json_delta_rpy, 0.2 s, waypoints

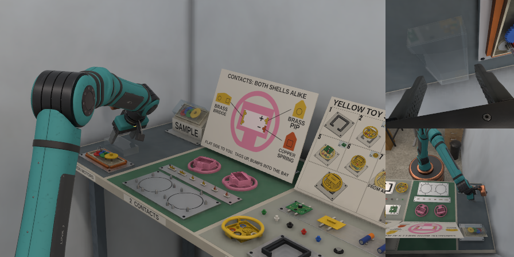R 637 671 846, -4 64 -77, -100 -7 0, 73. Camera -145 -917 1513, 53 78 -34, 83 -56 1

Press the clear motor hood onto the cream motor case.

{"arm": {"position": {"x": -0.1, "y": 7.3, "z": -16.0}, "rotation": {"roll": 0.1, "pitch": 0.3, "yaw": 0.5}}}
